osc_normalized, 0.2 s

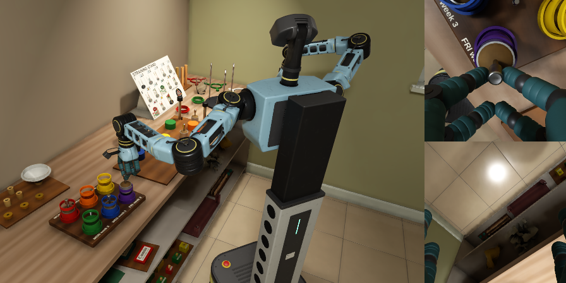R 394 -264 284, 0 0 -100, 0 100 0, 112, tips 19 -66 131, 19 66 131, -19 66 131, -19 -66 131. L 190 584 142, -1 0 -100, 98 17 -1, 9, tips 19 13 131, 19 -13 131, -19 -7 129, -19 7 129. Base. Camera -860 782 927, 76 -40 -51, -43 -90 6

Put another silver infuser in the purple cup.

[0.000, 0.000, 0.000, 0.000, 0.000, 0.000, -1.00, 0.000, 0.000, 0.000, 0.000, 0.000, 0.000, 0.000, 0.000, 0.000, 0.000, 0.000, 0.000, 0.000, 0.003, -0.111, 0.000, 0.000, 0.000, 1.00, 0.000, 0.000, 0.000, 0.000, -0.006, 0.000, 0.000, -0.007, 0.006, 0.000, 0.006, 0.004, 0.000, 0.000, 0.000]
